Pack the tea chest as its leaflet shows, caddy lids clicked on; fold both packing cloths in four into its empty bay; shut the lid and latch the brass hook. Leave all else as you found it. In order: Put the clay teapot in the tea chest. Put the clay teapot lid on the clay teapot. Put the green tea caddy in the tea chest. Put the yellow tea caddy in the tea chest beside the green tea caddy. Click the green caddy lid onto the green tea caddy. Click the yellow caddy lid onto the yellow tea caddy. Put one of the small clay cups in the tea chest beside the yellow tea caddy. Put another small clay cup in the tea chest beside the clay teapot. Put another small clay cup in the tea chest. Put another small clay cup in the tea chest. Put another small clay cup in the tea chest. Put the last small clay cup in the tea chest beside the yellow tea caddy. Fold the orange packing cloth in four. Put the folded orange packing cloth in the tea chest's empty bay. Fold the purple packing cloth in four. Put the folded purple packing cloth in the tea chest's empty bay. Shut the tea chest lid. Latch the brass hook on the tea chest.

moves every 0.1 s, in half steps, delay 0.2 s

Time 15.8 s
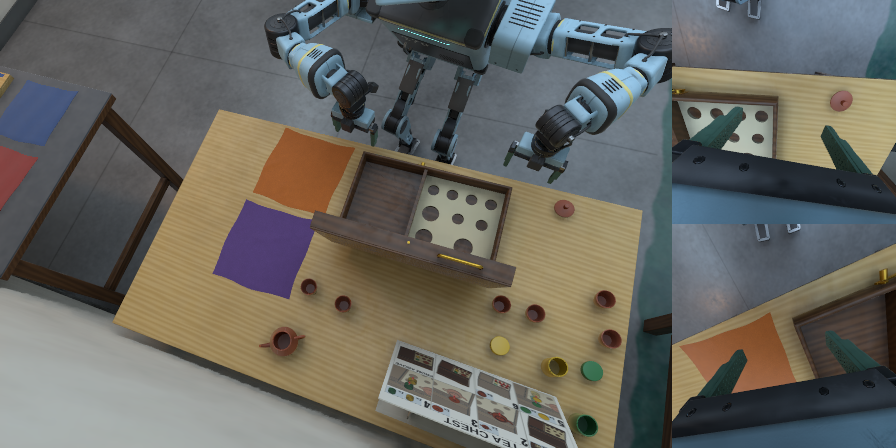C568 R485777425500600501587501451110e437733484 L602772384500600501587500452110e665718428

hold
R495498502
R487496505497500501500
R470492508492498503500
R452486513489496504500
R439482518489496506500
R429480520486496507500
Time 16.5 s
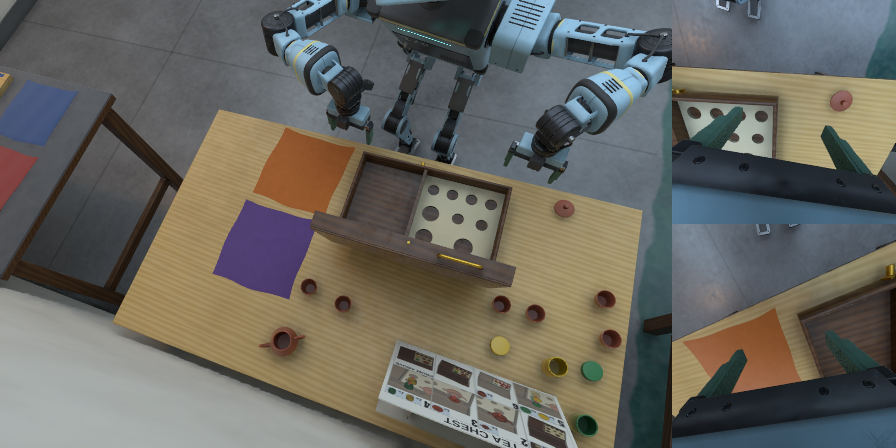C568 R480776426498600497588500452110e435732486 L602772384500600501587500452110e665718428

R424478522483496508500
R421476523483494508500
R421478523483494508500
R423478524484496506500e467496573
R423476524486496507500
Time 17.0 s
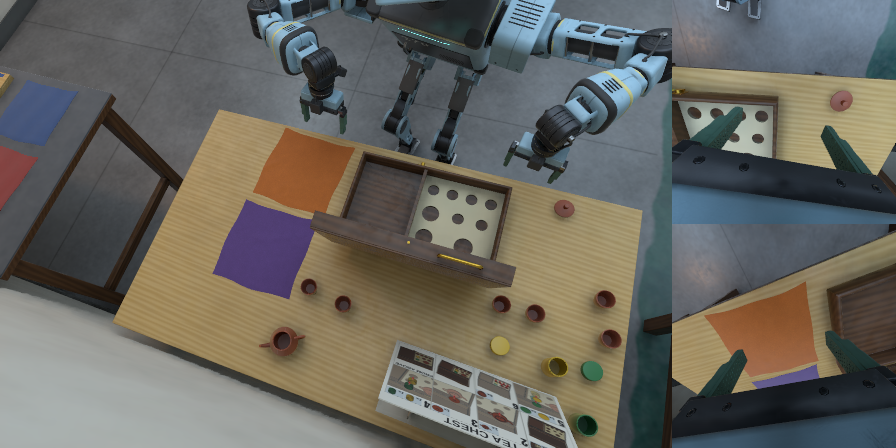C568 R460770432492598482590499456110e424732502 L602772384500600501587500452110e665718428

R422476521485496509500
R424478522483494508500
R421476523483494508500
R421476523483496508500
R423476524483496508500
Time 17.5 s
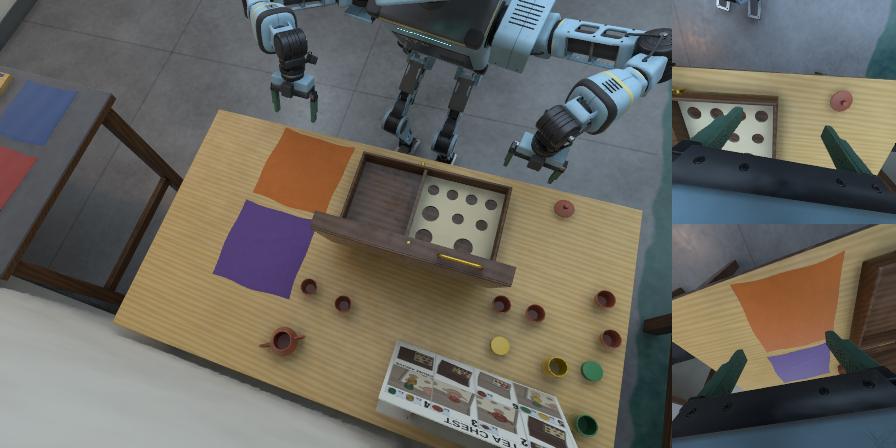C568 R439764439487593467592499461110e416733522 L602772384500600501587500452110e665718428

R423478524484496506500
R424476522484496506500
R429478520486496507500
R436480519486496507500e501504551
R451484515489498506500
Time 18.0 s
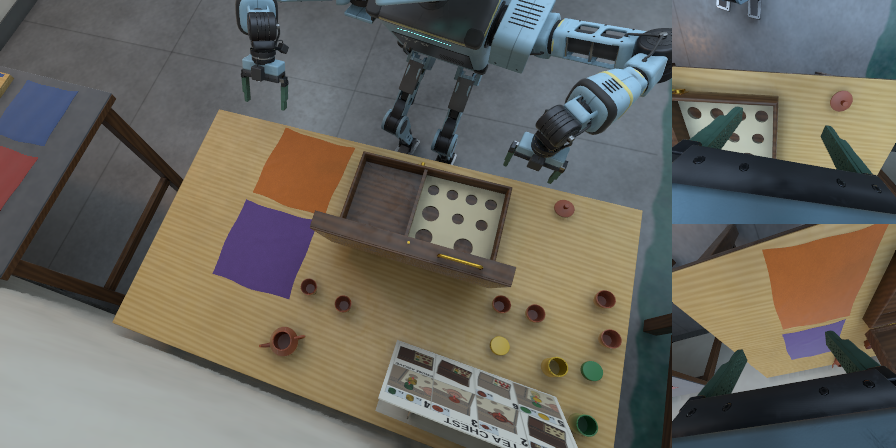C568 R418757445483586452594499465110e413736541 L602772384500600501587500452110e665718428

R469488510494498504500
R482496505497498503500
hold
hold
hold
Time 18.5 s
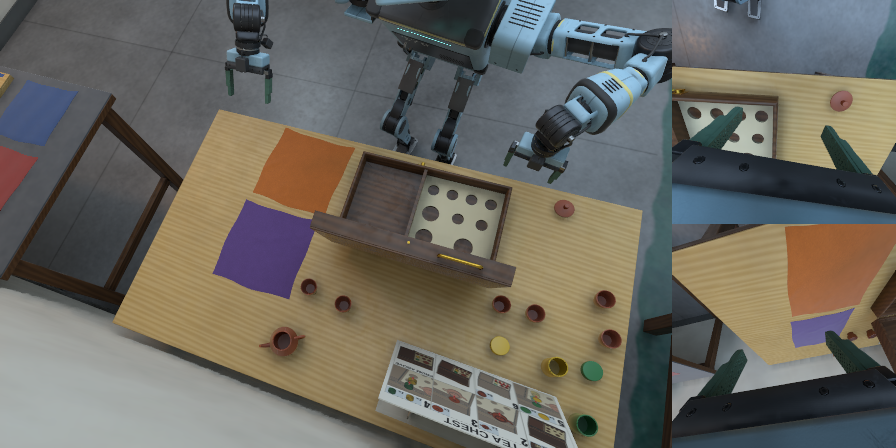C568 R408754448481582446595500467110e413738549 L602772384500600501587500452110e665718428

B503498503
B509495511
B519489522
B529484533
B537480542
B544476550
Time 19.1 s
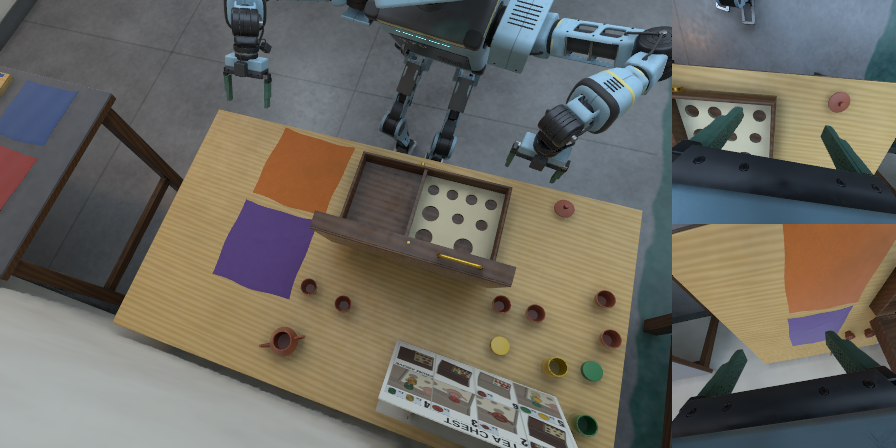C568 R407754441482582445596501471110e409738542 L603772383500600501589500455110e665718429

B550473556
B555472562
B558471565
B559470566
B558470566
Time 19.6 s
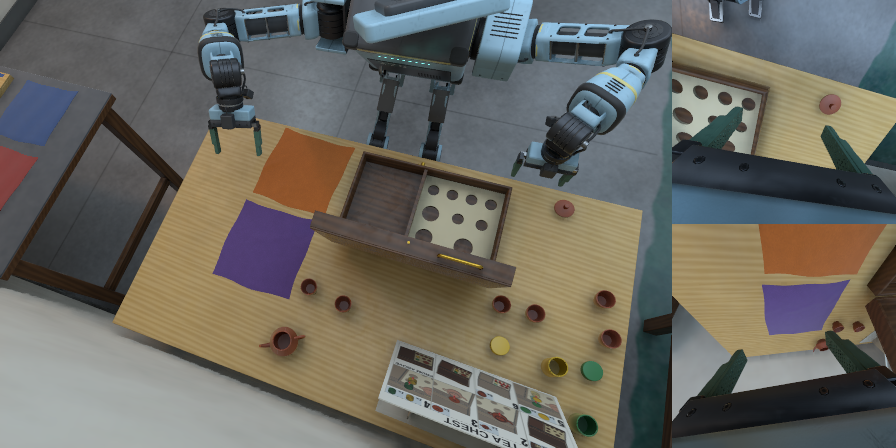C568 R404754396494582443599500490110e386738495 L607772378500600500596500473110e659718435

B556471563
B552473559
R502498501 B546476553
B539479546
B532482537
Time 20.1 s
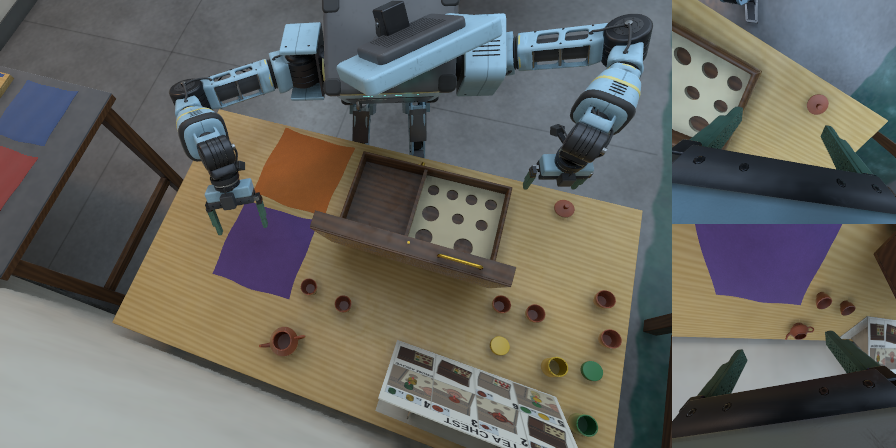C568 R412755340508582443599500514110e371738432 L614772372500600501600500497110e650718440

B524487527
B514492516
hold
hold
hold
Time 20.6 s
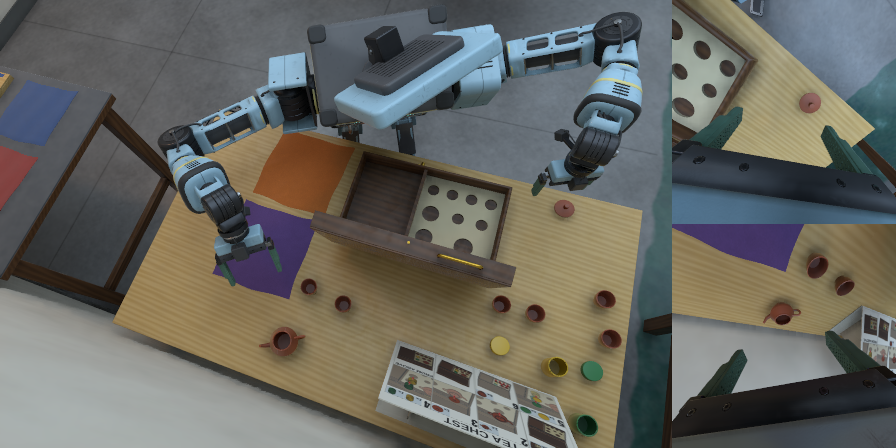C568 R422755313515582445596500527110e370738399 L619772370500600501600500510110e646718442

hold
hold
hold
hold
R502504496500504500500 L502502501
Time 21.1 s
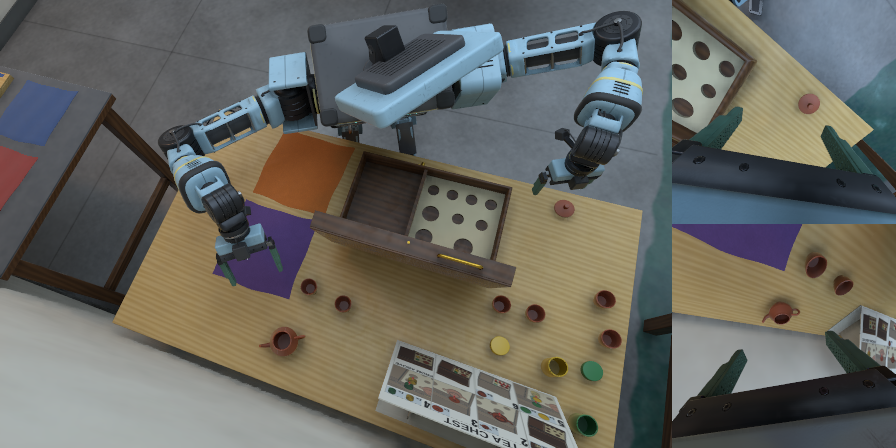C568 R423754313515582444596500527110e370738399 L619772370500600501600500510110e646718443

R502510490503508499500 L504506500
R505518480505516498500 L505508498
R506526472508522497500 L507512499500502500491
R508532468510526498500 L512516499
R509534467510530498500 L513518500500502500483
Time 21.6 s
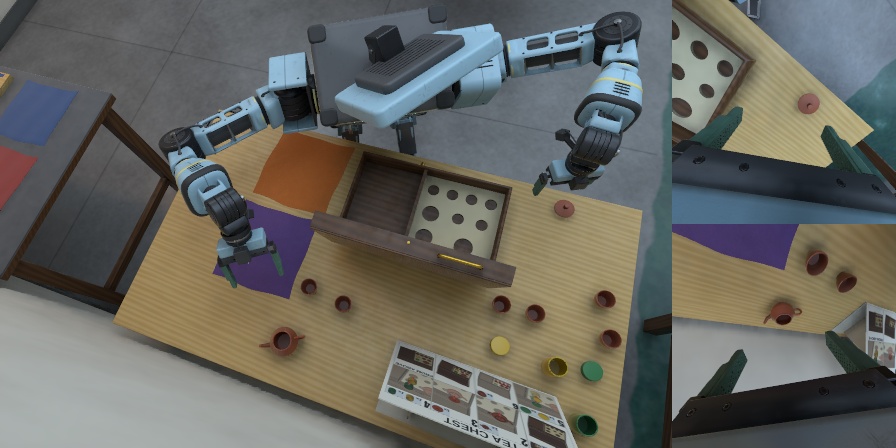C568 R423756311513582445597500523110e371738397 L619773370500600501599500510110e646719443

R510534465510530498500 L518522499500502500500
R510536465510530498500 L519526498500502500489
R510536465510530498500 L521530498498504499500
R510534465511532496500 L522532499498504499490
R511534466511532496500 L522532499500504500500
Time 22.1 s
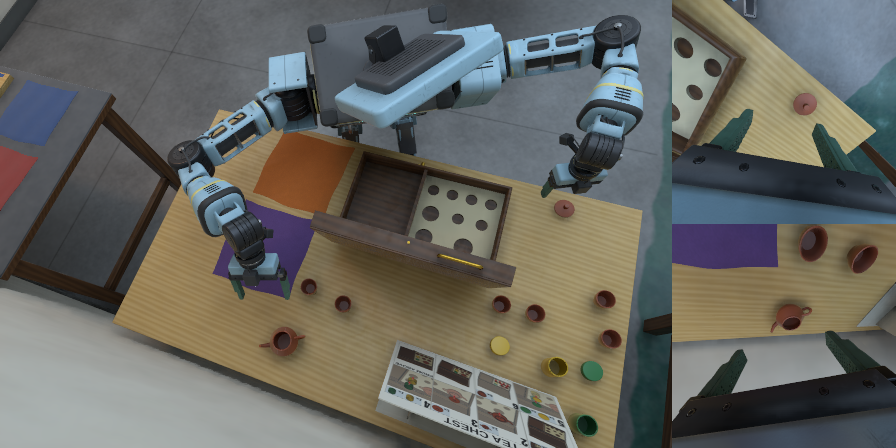C568 R425766301500587452600496493110e379738385 L624779370500600501600500508079e647722443

R511534466510530498500 L523532497500504500489
R510536465510530498500 L523532497
R511534466510530498500 L522530499500502500490
R511534466510530498500 L521528498500504500500
R511534466508530497500 L519528498500504500490
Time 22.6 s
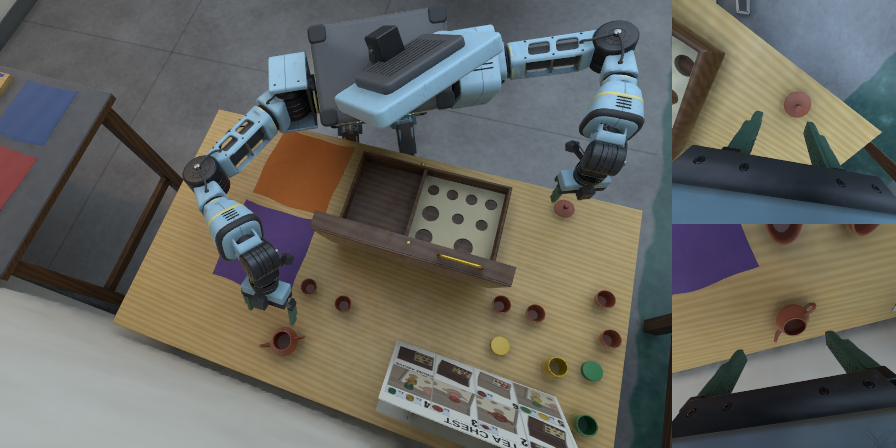C568 R428775291490592462593495464110e391739374 L630788370500600500600500504058e649728444

R511534466509530495500 L519526498
R511532467510530498500 L515522500498502499500
R511530470510528498500 L512516499
R510528474508524497500 L509510500500502500500
R507520481505516498500 L507508499
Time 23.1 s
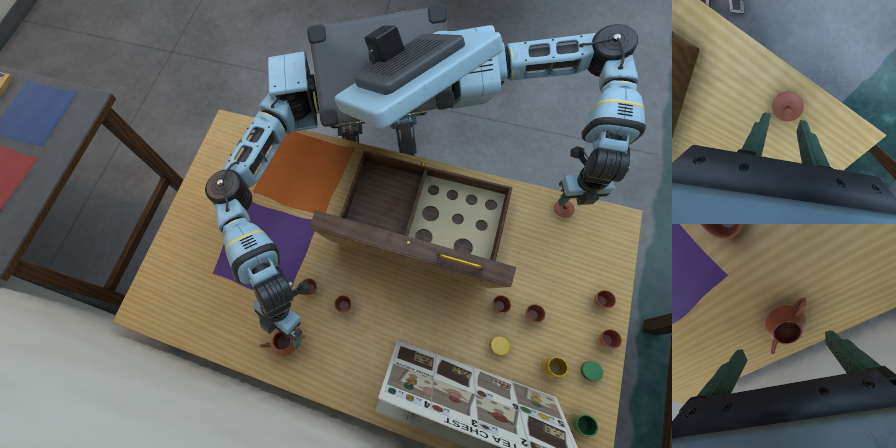C568 R431785282483595475578498438110e407741364 L635795370500600500600500501038e649731445

R503512488502510501500 L503506499
R502504495 L502502501
R501502498
hold
hold
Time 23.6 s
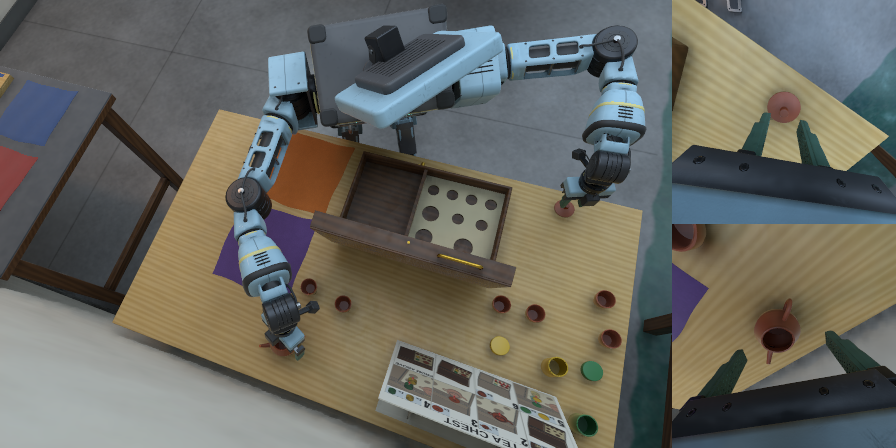C568 R433790278481597482569500427110e418742360 L637797369500600500600500500038e649731445

R497506503 L500504500
R493516506501502498500 L500508500
R490528507 L498514499
R489536506 L498520499500500500497
R490538502 L500526500
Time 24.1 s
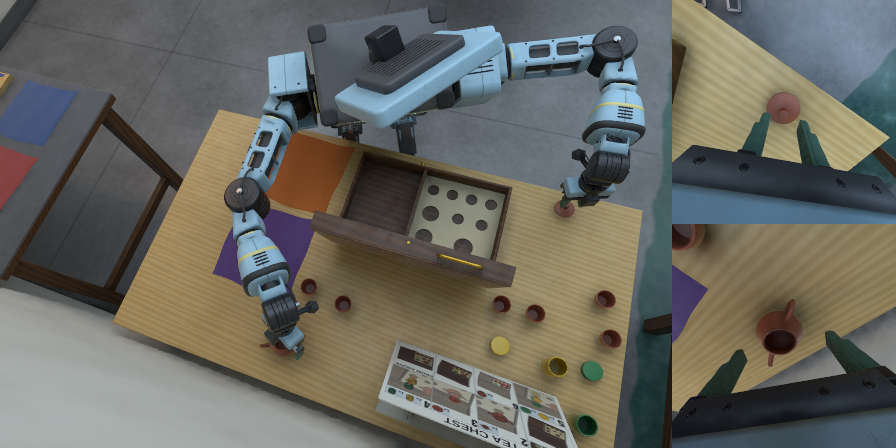C568 R432792278481597482568500427110e416743360 L637798369500600500600500501038e649732445

R491536496 L500528500500500500497
R493536492 L500526500
R494534493 L501522498
R495526496 L500516500
R497516497 L500508500
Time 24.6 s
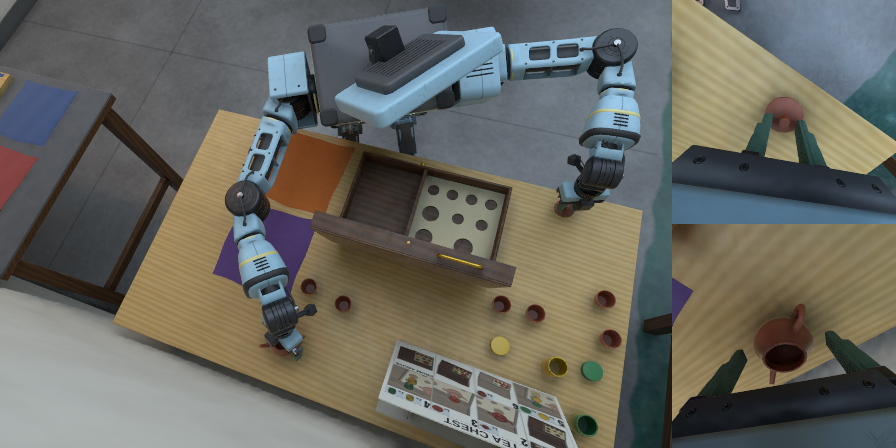C568 R429802278482597483568500427110e415748361 L637805369500600500600500500033e649732443

R499508497 L500510500
hold
hold
hold
R502500501500500500497 L499500502
L498494505500500500497
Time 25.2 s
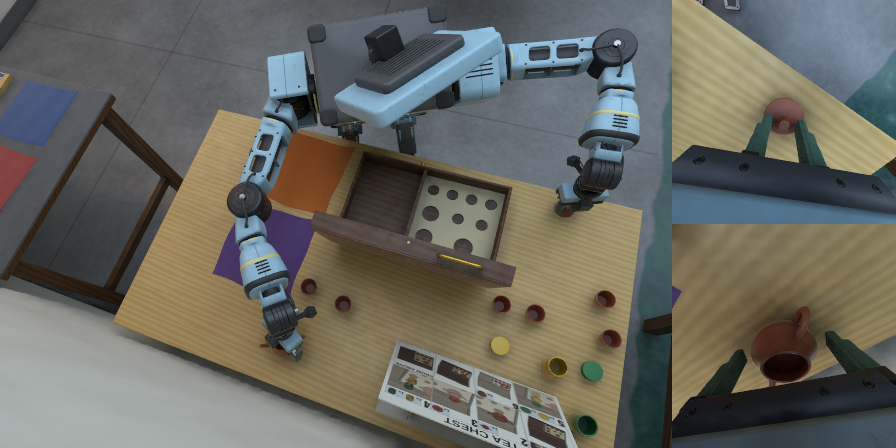C568 R428805277482597482568500427110e416750360 L637806369500600500600500500033e649732443

hold
R500498500500500500497 L499496502498500499497
hold
R500500500500500500497 L500500500500500500497
hold
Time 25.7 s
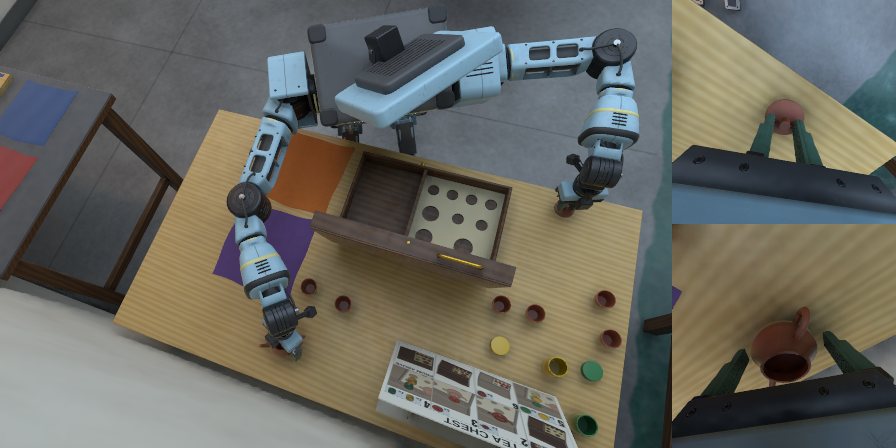C568 R429805277481597482568500427104e416750360 L636805370500600500600500500027e650733444

R500500500500500500497 L501498498500500500497
hold
R500500500500500500497 L500500500500500500497
hold
R500500500500500500497 L500500500500500500497
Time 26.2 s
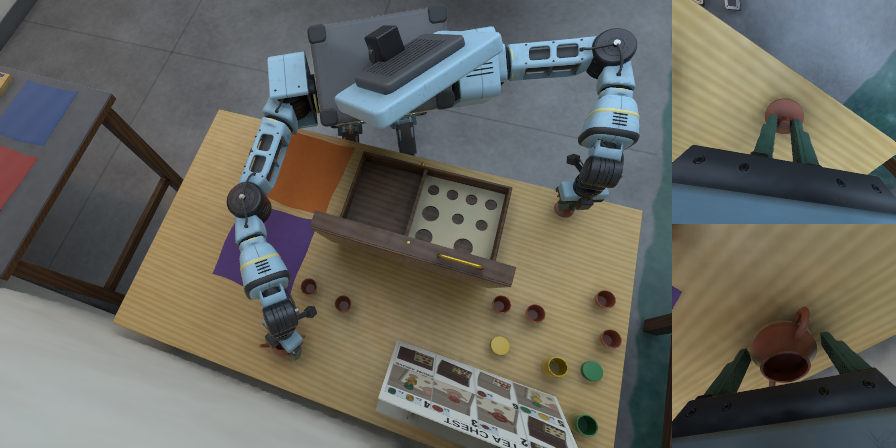C568 R429805277481597482568500427095e416750360 L636805370500600500600500500018e650733444

L500500500
R500500500500500500497 L500500500500500500497
hold
R500500500500500500497 L500500500500500500497
hold
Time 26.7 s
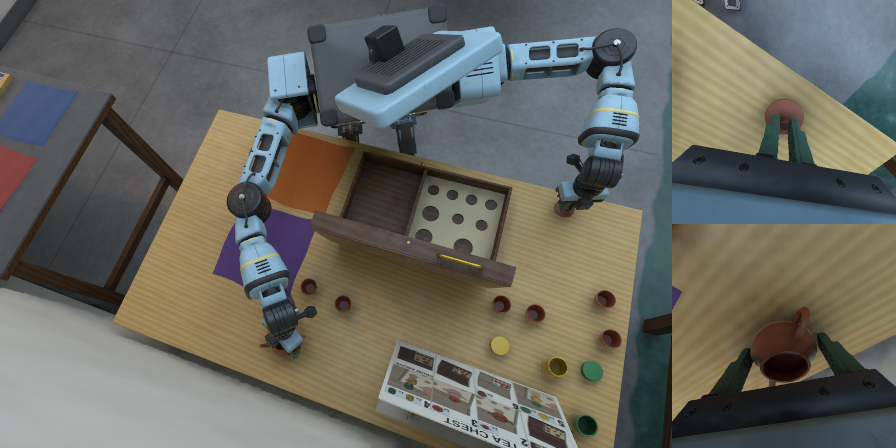C568 R429805277481597482568500427089e416750360 L636805370500600500600500500013e650733444

R500500500500500500497 L500500500500500500497
hold
R500500500500500500497
hold
R500500500500500500497
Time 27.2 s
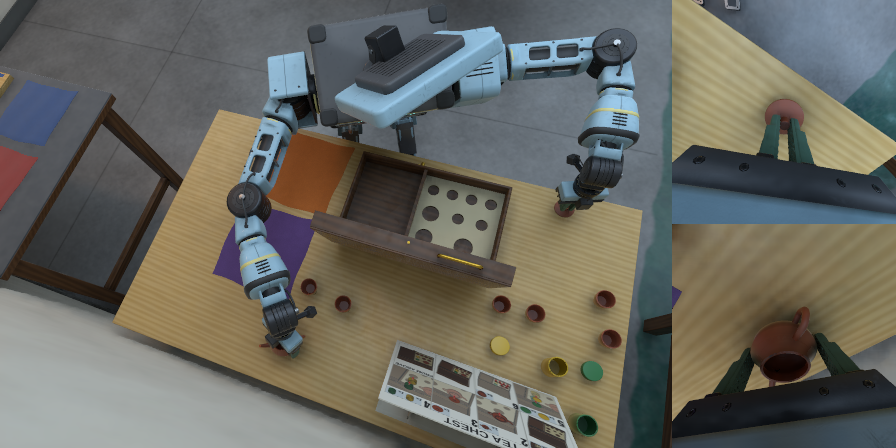C568 R429805277481597482568500427080e416750360 L636805370500600500600500500013e650733444

hold
R500500500500500500497
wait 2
R500496500 L500498500
R500490500 L500494500
R500476500 L500488500
R500466500 L500482500
R499460502 L500476500
R498458505 L499474502
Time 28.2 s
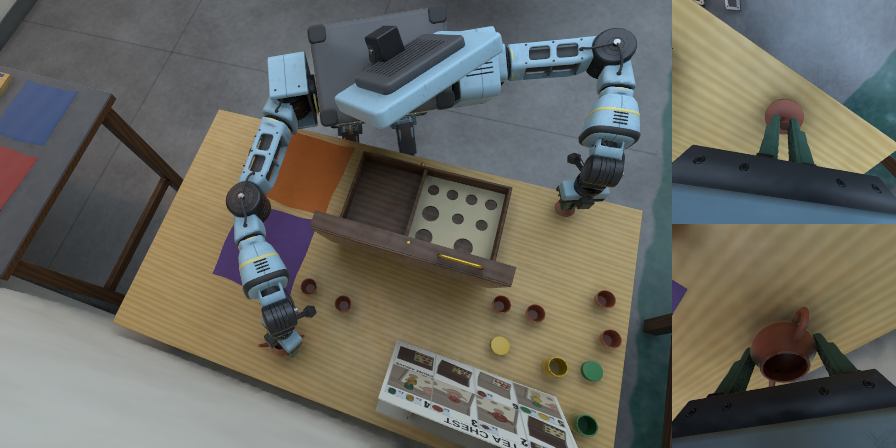C568 R429802277481597482568500427080e415749360 L636803370500600500600500500013e650733444

R493460515500504500500 L499470502
R488466527500510500500 L501468503
R477474545500516500500 L500466500
R471482559500520500500 L500468500
R466488570502522501500 L500466500
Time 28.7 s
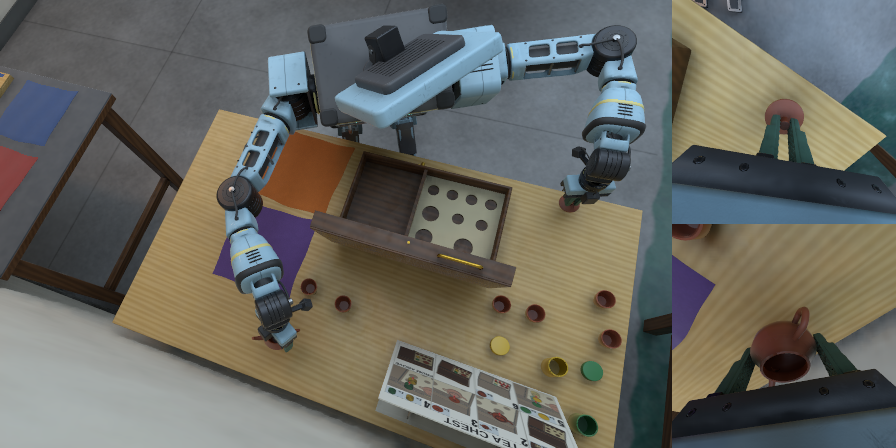C568 R427792282481597483564500424080e411744362 L636795370500600500600500500013e650732446

R463488576502524501500e430492543 L500466500
R465490576501526498500e434492544 L499466502
R465490576501526498500 L499468502
R462490577502526501500 L500468500
R462490577502526501500 L500468500
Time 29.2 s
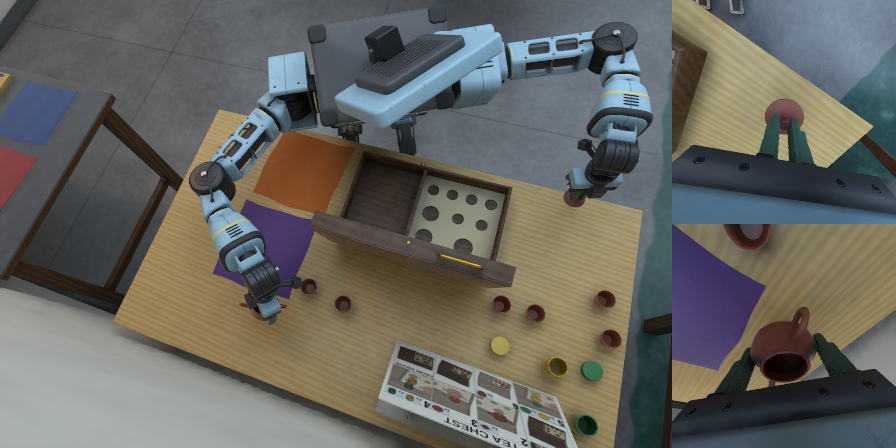C568 R418788299477597487548499412080e392743373 L636787370500600499600500500013e649730446

R465490576503526499500 L502470501
R466490575503524499500 L500470500
R469492567500522500500 L499476502
R473494558500520500500 L500482500
R481496542503514499500 L500488500
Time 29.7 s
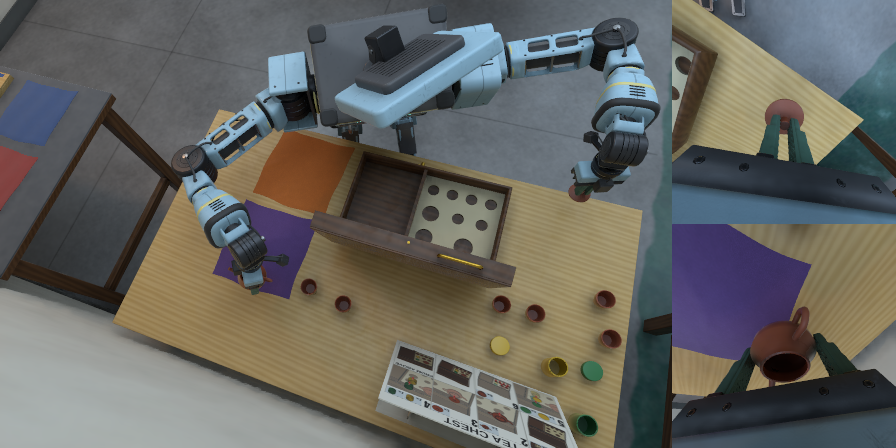C568 R409786320475597493526500403080e378743386 L636778370500600500600500500013e649727446

R488496525503508499500 L500492500
R494498513 L500496500
R498500504500502500500
hold
hold
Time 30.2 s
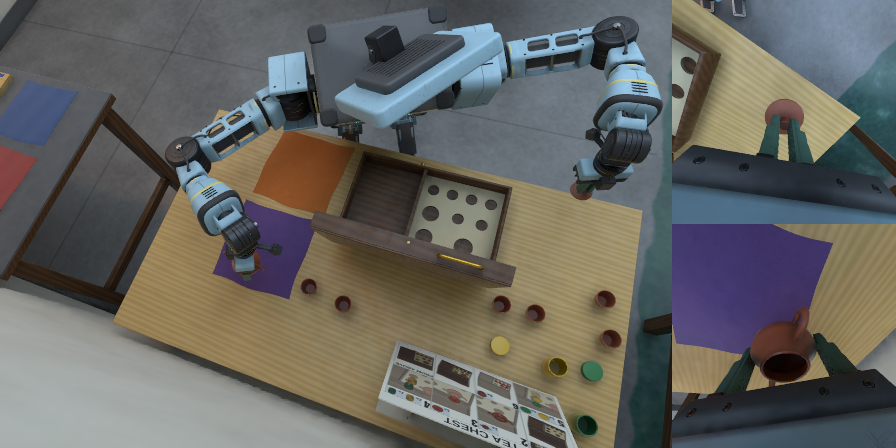C568 R404784331475597496515500401080e373743393 L636775370500600500600500501013e648726446

hold
R500498500 L502500501
L501500503
L502500505500498500500
L503502508500496500500
L504502511500494500500
L504504511500494500500e502508510
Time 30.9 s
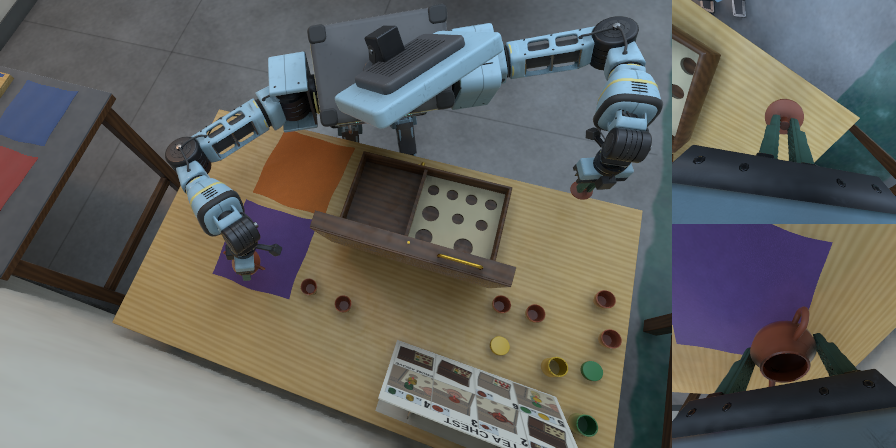C568 R404784331475597496514500401080e373743393 L636775371500600500600500501013e649726447

L505504513500494500500e501506512
L502504514500492500500e503512517
L501506516500492500500e503516512
L500508515500492500500e503516512
L497510516500492500500e503518512
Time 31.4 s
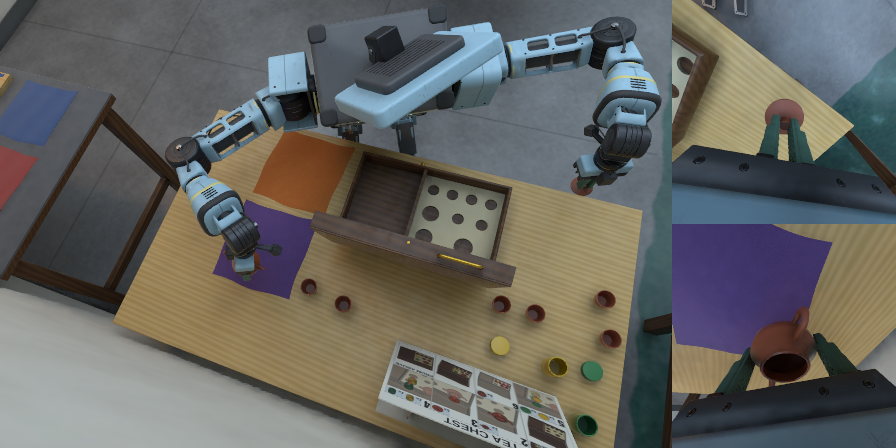C568 R404784331475597496514500401080e373743393 L637776374500600499600500507013e649730450

L493510515500494500500e502516510
L487514514502492501500e503522508
L482516511502492501500e504528502
L485512509e502518501
L493506506500498500500e504534502
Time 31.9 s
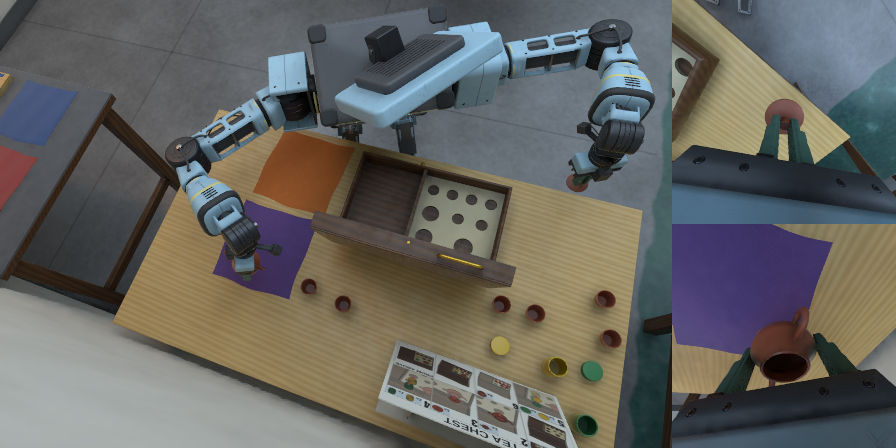C568 R404784331475597496514500401080e373743393 L636779378500600500599500514013e650735453

L497502503e506562487
L490504498e503566479
L479506497e500536480
L473506496e500516485
L469506495e499510482
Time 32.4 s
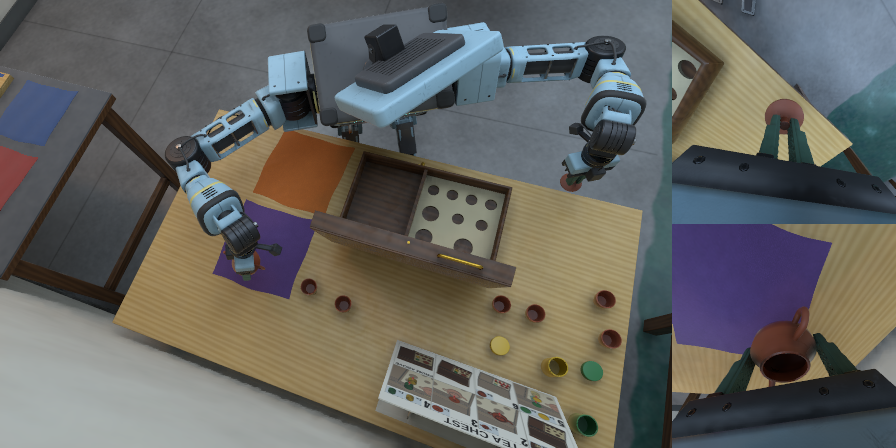C568 R404784331475597496514500401080e373743393 L633781379500600500599501517013e651747451

L466506493500502500500e499516482
L467502491500504500500e497516472
L466498489500504500500e497514472
L464496488500504500500e496510470
L464494488500506500500e496504470
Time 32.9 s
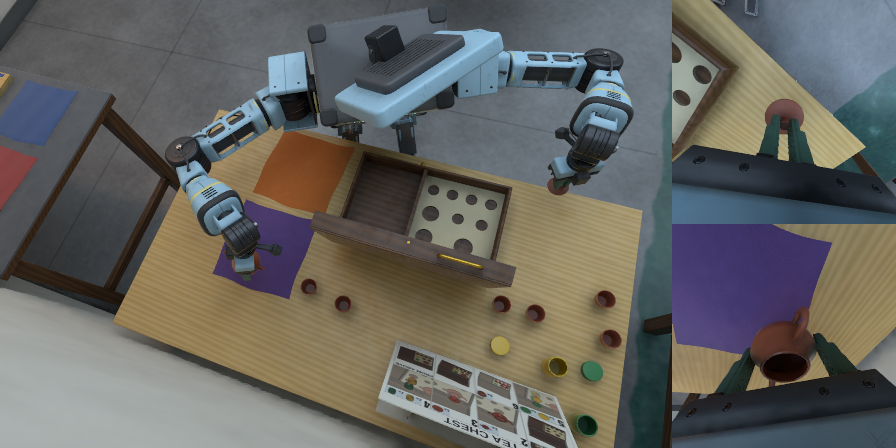C568 R404784331474597496514500401080e373743393 L624782377500600500599500515013e651752445

L466492489500506500500e496502470
L467490489500506500500e496500470
L470490489500506500500e494498469
L472488489499504502500e495496473
L476488491499504502500e495490478
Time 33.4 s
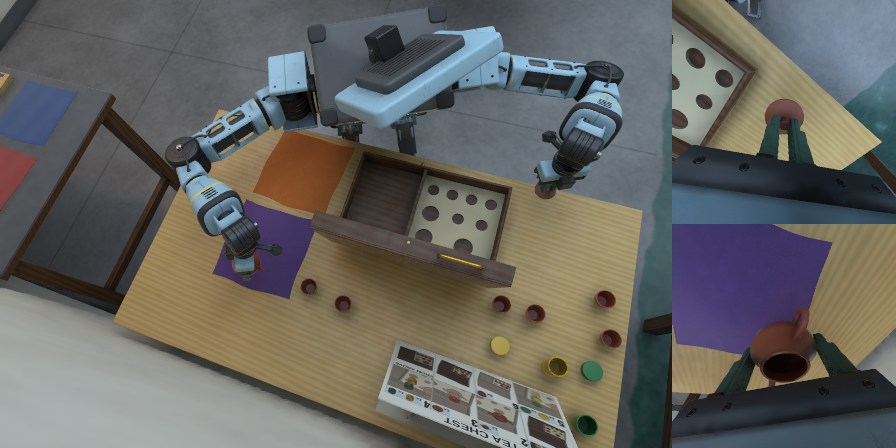C568 R404784331474597496514500401080e373743393 L615781374500600500599500511013e649753437

L478488494500504500500e495492478
L480488495500504500500e497492483
L483492494500504500500e499492488
L486492496500504500500e497490488
L490494498
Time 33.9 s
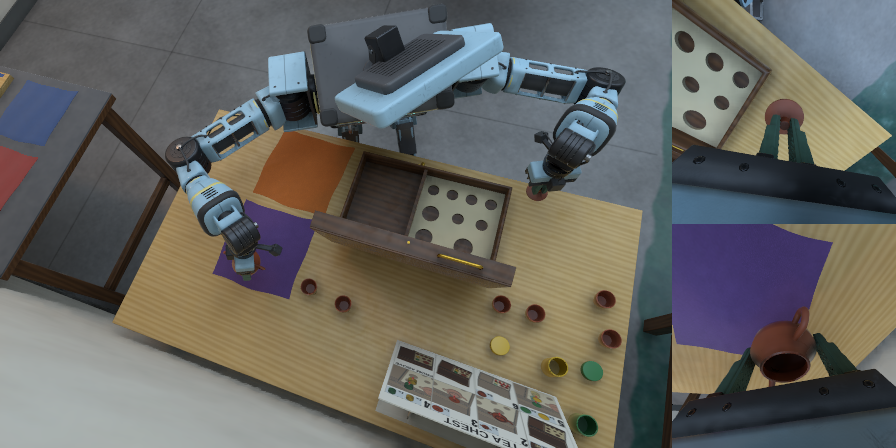C568 R404784331474597496514500401080e373743393 L608778372500600500600500506013e648751431

L494494499
L496496498
hold
hold
hold
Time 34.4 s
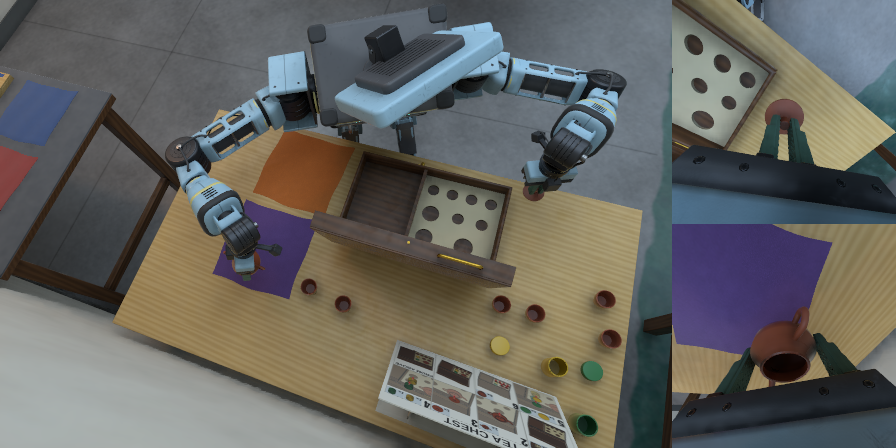C568 R404784331474597496514500401080e373743393 L605776371500600500600500504013e648750428

B500501499
B500503497
B499507493
B499511489
B500514486
B500517483
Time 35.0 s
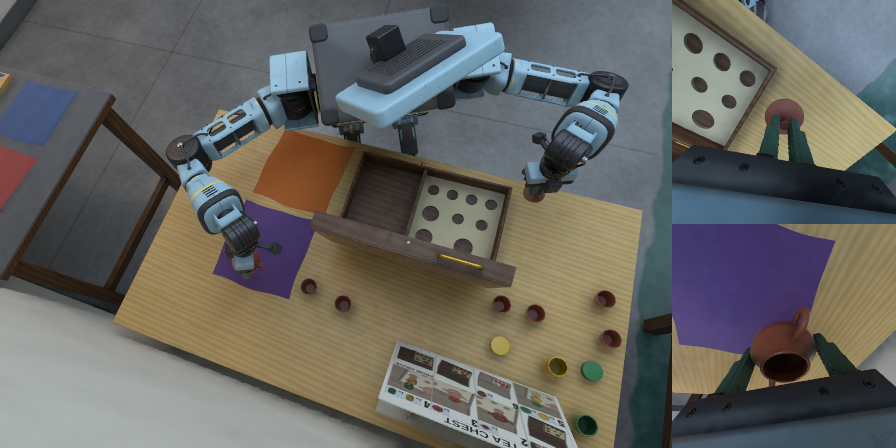C568 R404785332475597497513500401080e373743395 L606776370500600500600500503013e649750427

B500521479
B500524476
B500526473
B500529471
B500532468
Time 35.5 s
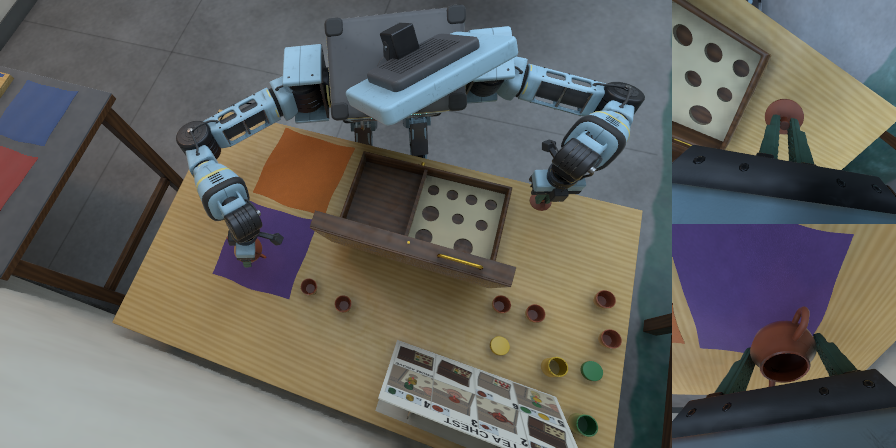C568 R405784340474597498506500400080e379743405 L609776364500600500600500496013e656750417

B500533466
B500535465
B500536463
B500537462
B500538462
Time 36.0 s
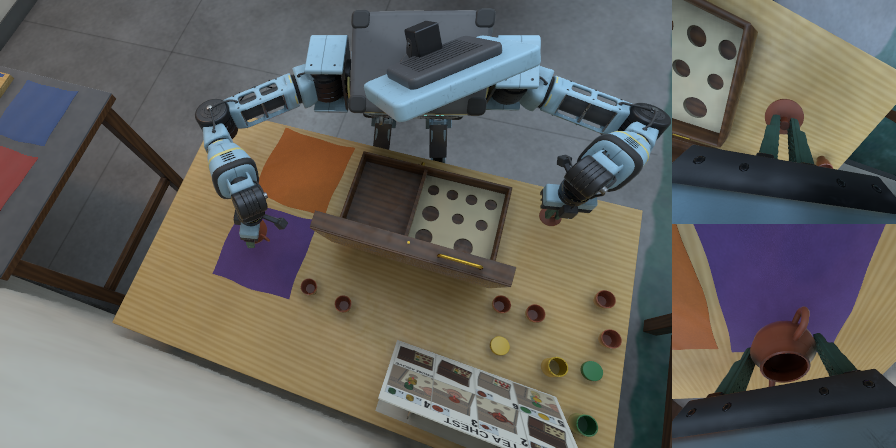C568 R408784356474597502492500400080e390743422 L613776351500600500598500482013e666750400

B500538462
B500538461
B500538461
B500537462
B500536464
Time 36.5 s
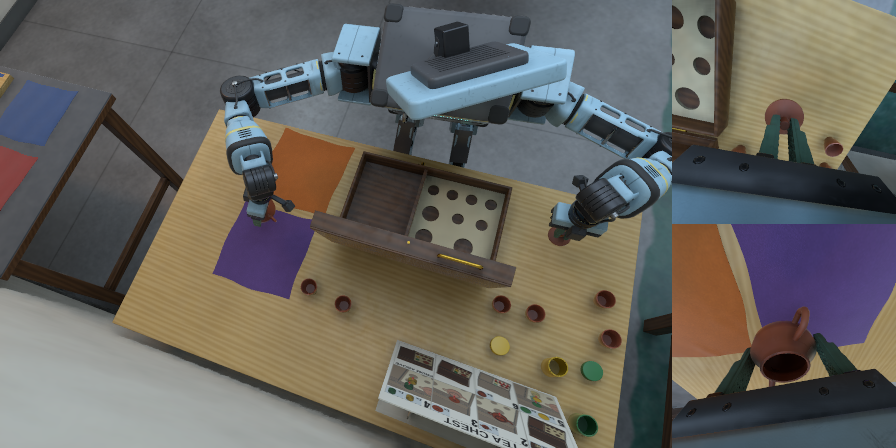C568 R414784372475597506478500403080e406743441 L616776338500600500595500468013e676750378

B500534466
B500532468
B500530469
B500528472
B500525475
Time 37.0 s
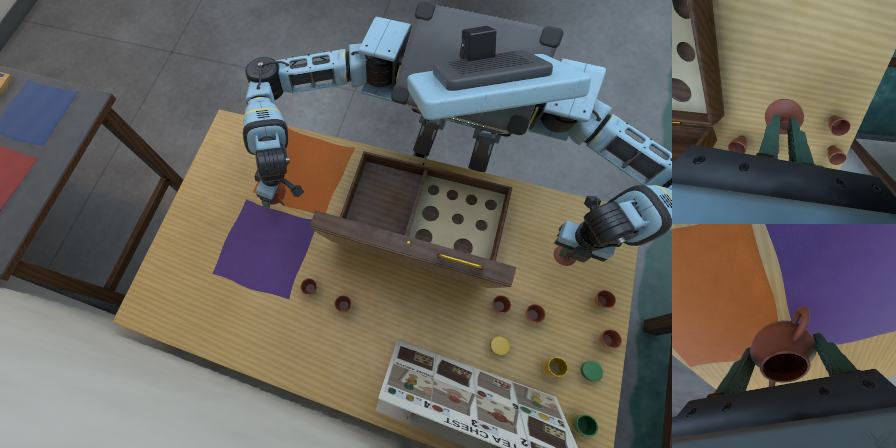C568 R421784385476597509466500406080e422743455 L617776326500600500590500457013e681750356

B500522478
B500519481
B500516484
B500512487
B500508491
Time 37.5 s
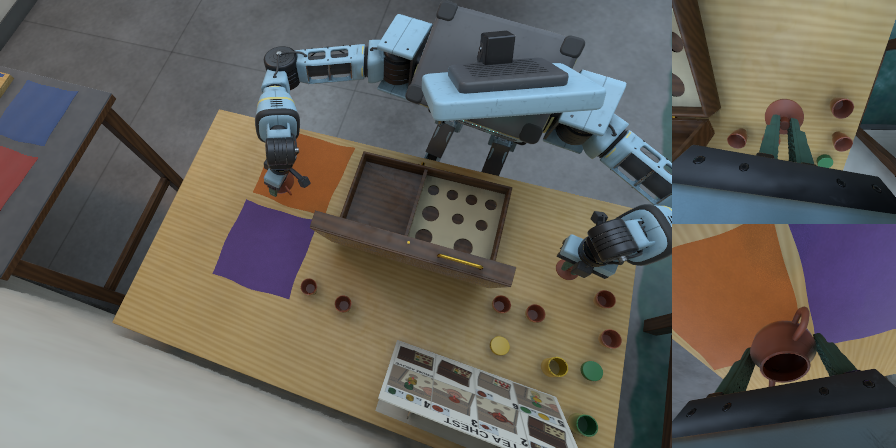C568 R427784394477597511457500410080e435743464 L617776317500600500586500448013e684750341

B500504495
hold
hold
hold
hold
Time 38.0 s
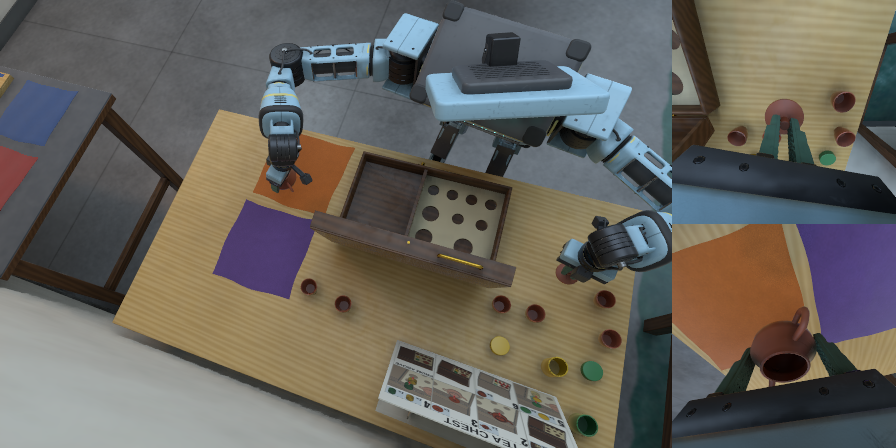C568 R429784397477597512455500411080e439743466 L616776314500600500584500446013e684750336

R509498500500504500500
R518498499500508500500
R533500500500514500500
R547500499500522500500
R558498498500528500500
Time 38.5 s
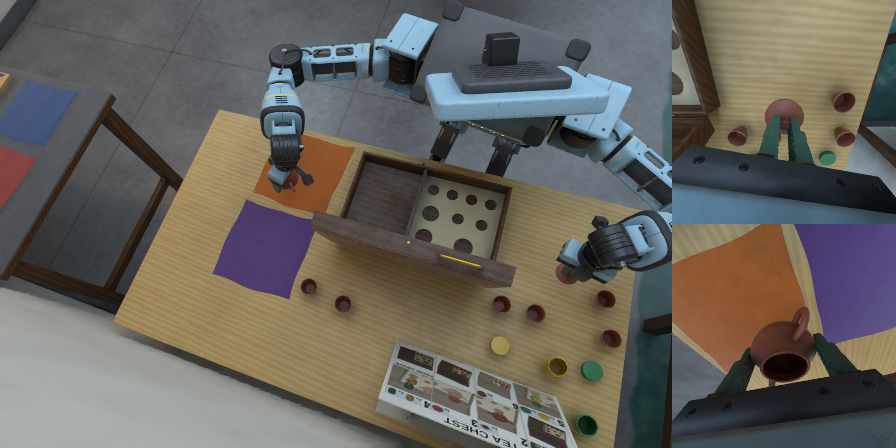C568 R431784397477597512451500413080e439743466 L616776314500600500584500446013e684750336

R564496499500530500500e500482480
R567498498501530498500e501468478
R567496498501532498500e504466477 Le500502500
R569498499500532500500e505470474
R569498499500532500500e506472472
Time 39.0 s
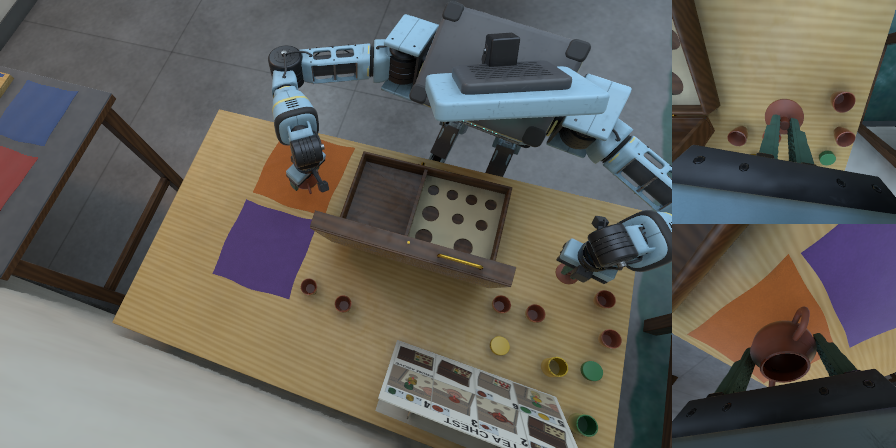C568 R448784396482597518429500429080e439740461 L616776314500600500584500446013e684750336

R567498498501532498500e506474472
R566498500501532498500e507480470
R569498499500532500500
R567498498500532500500
R568498496501532498500
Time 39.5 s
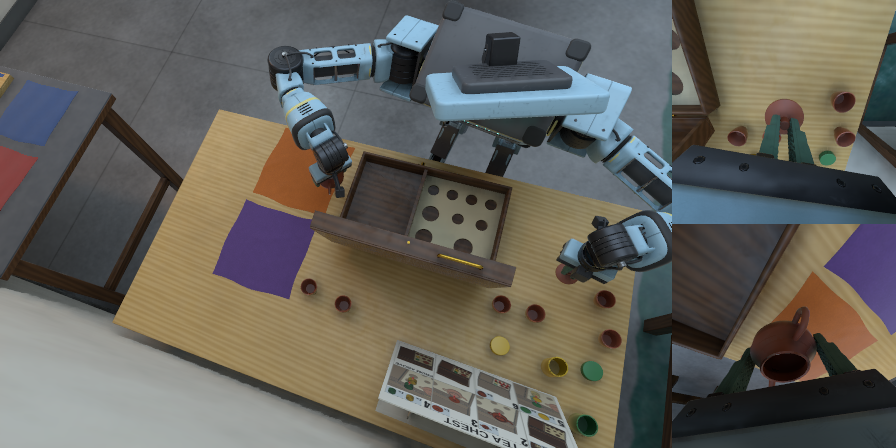C568 R467784395488597523411500454080e441733453 L616776314500600500584500446013e684750336

R566498495501532498500
R563498492500530500500
R561500486500530500500
R559500481500532500500e515488458
R555500477500532500500e516484461
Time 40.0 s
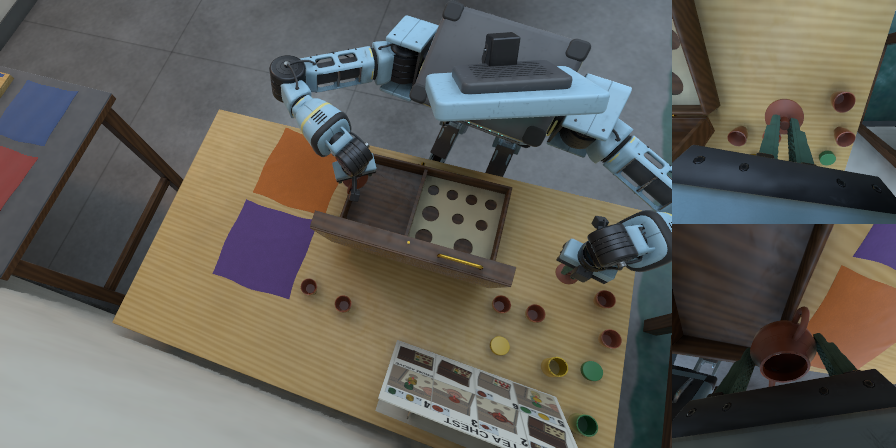C568 R485783394495596526402500482080e443731443 L616776314500600500584500446013e684750336

R554500474501532498500
R554502474501532498500
R552502473498532499500
R552500473498530499500
R552500473500530500500
